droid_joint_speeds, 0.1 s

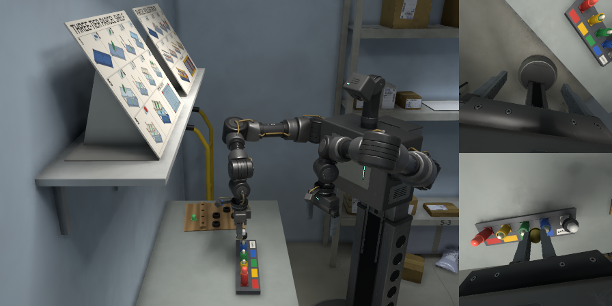R joints 96 22 -111 96 -71 3 11, 529 -172 137, 0 0 -100, -45 -89 0, 20. L joints 119 17 -103 134 -68 17 -153, 368 117 286, 0 0 -100, 0 -100 0, 110. Torso joints 746. Base. Camera 1267 1041 1060, -46 -80 -37, -87 50 -1

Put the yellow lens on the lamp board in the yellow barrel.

[-0.06, -0.56, 0.05, -0.67, -0.04, 0.16, -0.07, 0.84, 0.01, -0.01, 0.01, 0.00, 0.00, 0.00, 0.02, 0.00, 0.000, 0.000, 0.000, 0.00]
